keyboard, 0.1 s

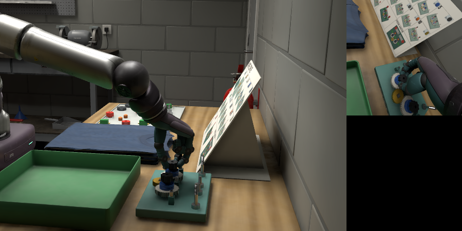R 3 340 930, -1 100 1, 85 0 53, 17, tips 15 31 124, 24 63 125, 7 64 125, -10 40 62, -21 39 56. Base. Camera 412, 0 24 97, 100 -2 0

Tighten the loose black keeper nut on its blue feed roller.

> a1 w1 e10 x15 ring 0 0 -2
